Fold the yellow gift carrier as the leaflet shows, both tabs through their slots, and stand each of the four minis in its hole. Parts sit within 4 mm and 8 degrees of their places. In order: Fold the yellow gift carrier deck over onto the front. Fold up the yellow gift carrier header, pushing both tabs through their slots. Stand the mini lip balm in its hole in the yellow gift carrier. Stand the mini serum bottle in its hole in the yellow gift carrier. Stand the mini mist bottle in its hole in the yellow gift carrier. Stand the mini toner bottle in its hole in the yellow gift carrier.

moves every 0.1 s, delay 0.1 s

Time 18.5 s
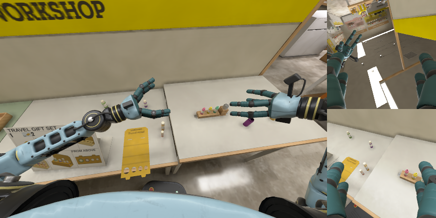C552 R576579320444555562579512561112t519434631i519566631m481566631r481434631e606606235 L497582324586494550450509586112t519566631i519434631m481434631r481566631e385585256

L461625485386456463500e492482501
L450632463395450474500e493483500
L442627440406446484500e494485499
L438611424418445494500e494487498
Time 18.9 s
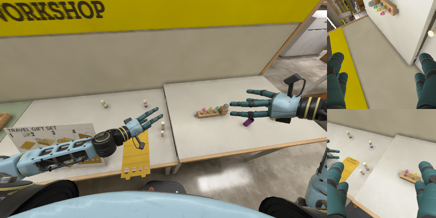C552 R576579320444555562579512561112t519434631i519566631m481566631r481434631e606606235 L484625319561545566459588477112t519566631i519434631m481434631r481566631e382579255

L438590415431448502500e495489497
L444567417444455508500e497492499
L453546427457464511500e498495499
L465528444469474510500e499496500
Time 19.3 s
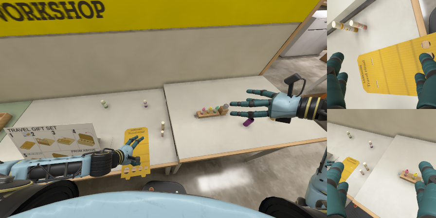C552 R576579320444554562579512561112t519434631i519566631m481566631r481434631e606606236 L463657291528589537498539408112t519566631i519434631m481434631r481566631e380576254

L478514464481484507500
L490505483491492504500
hold
L500500499
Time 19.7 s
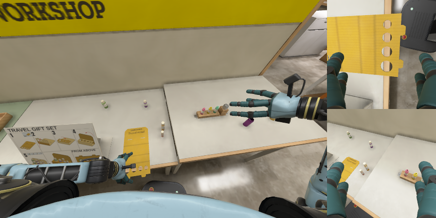C552 R576579320444555562579512561112t519434631i519566631m481566631r481434631e606606236 L455663278515597520515518403112t519566631i519434631m481434631r481566631e380575254

hold
hold
Rt500498499i500499500m500499500r500499499
Rt500487494r500488494
Rt500477487r500484492
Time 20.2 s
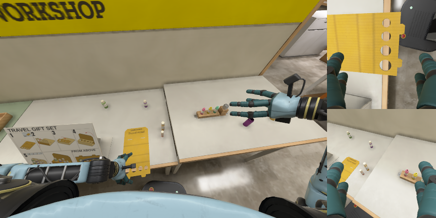C552 R576579320444555562579512561112t519431630i519565631m481565631r481432630e606606236 L455663278515597520515517403112t519566631i519434631m481434631r481566631e380575254

Rt500477485r500484491
Rr500485490
Rr500488491
hold
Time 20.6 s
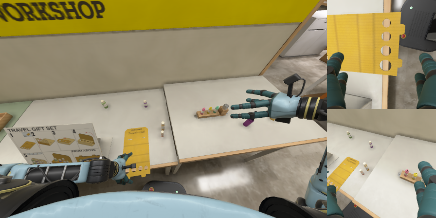C552 R576579320444555562579512561112t519408615i519565631m481565631r481414619e606606236 L455663278515597520514517403112t519566631i519434631m481434631r481566631e380575254

Rr500494496
hold
hold
hold
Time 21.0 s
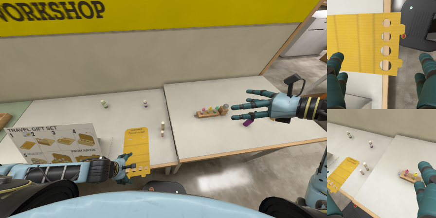C552 R576579320444555562579512561112t519408615i519565631m481565631r481408615e606606236 L455663278515597520514518403112t519566631i519434631m481434631r481566631e380575254

hold
R500499498
R500499497r500500499
hold
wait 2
